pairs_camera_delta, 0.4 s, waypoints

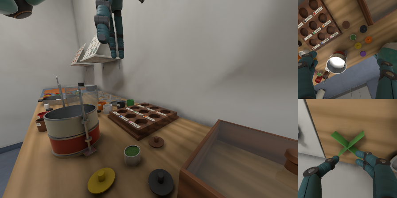R 625 185 -101, 39 85 36, -75 6 66, 39, tips 0 -28 145, 12 28 146, -12 28 146. L -84 -118 232, -1 97 24, 16 24 -96, 126, tips 0 82 142, 12 -81 143, -12 -81 142. Base. Head 46 14. Camera 229, 0 -97 -25

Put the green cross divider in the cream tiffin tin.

R: position x=+2 y=+8 z=+2 rotation rx=-3.3 ry=-2.1 rz=+8.1 grip=+1 thumb thumb_x=+0 thumb_y=+0 thumb_z=+0 index index_x=+0 index_y=+0 index_z=+0 middle middle_x=+0 middle_y=+0 middle_z=+0 | L: position x=+0 y=+0 z=+1 rotation rx=-0.3 ry=+0.0 rz=-0.1 thumb thumb_x=+0 thumb_y=+1 thumb_z=+0 index index_x=+0 index_y=+0 index_z=+0 middle middle_x=+0 middle_y=+0 middle_z=+0 | base forward=+0 left=+0 turn_left=+0.0 | head pan=-0.1 tilt=+0.0
